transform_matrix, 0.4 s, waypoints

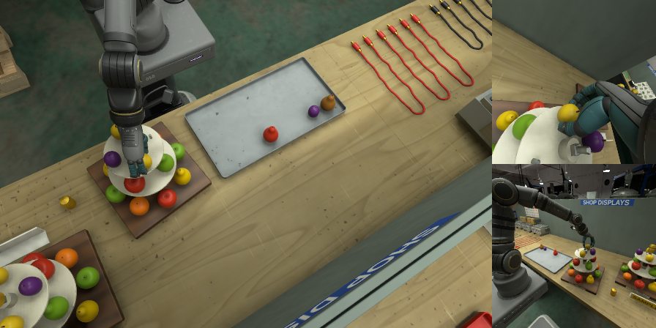R 489 -170 220, -4 0 -100, 85 -52 -4, 34, tips 13 15 105, 18 62 105, 3 61 106. Base. Camera 833 -153 909, -30 24 -92, 51 86 6
matrix: 0.522 0.852 -0.044 0.489 0.853 -0.522 0.005 -0.170 -0.019 -0.040 -0.999 0.220; gripper: 0.034; thumb: 0.013 0.015 0.105; index: 0.018 0.062 0.105; middle: 0.003 0.061 0.106
base: 0.000 0.000 0.000

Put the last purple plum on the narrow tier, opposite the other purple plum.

matrix: 0.522 0.852 -0.044 0.492 0.853 -0.522 0.004 -0.113 -0.019 -0.040 -0.999 0.259; gripper: 0.052; thumb: 0.013 0.007 0.105; index: 0.018 0.071 0.105; middle: 0.003 0.071 0.106
